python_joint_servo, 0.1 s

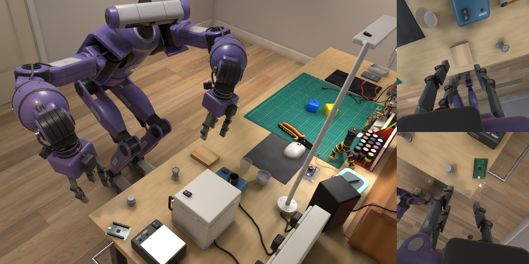R joints 100 106 -50 64 110 -98 -27, 596 -587 114, 9 18 -98, 29 -95 -15, 56. L joints 149 23 -85 43 -67 101 -130, 688 -155 136, -12 -2 -99, -8 -100 3, 58. Torso joints 174. Camera 1178 -887 856, -46 62 -64, 75 65 9
right.servo_j([1.740, 1.857, -0.881, 1.118, 1.914, -1.709, -0.463])
right.gripper.move(0.056)
left.servo_j([2.599, 0.397, -1.484, 0.758, -1.174, 1.760, -2.277])
left.gripper.move(0.058)
torso.move(0.174)

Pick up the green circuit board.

right.servo_j([1.960, 1.761, -1.127, 1.023, 1.839, -1.685, -0.605])
left.servo_j([2.602, 0.397, -1.483, 0.758, -1.173, 1.764, -2.277])
torso.move(0.173)
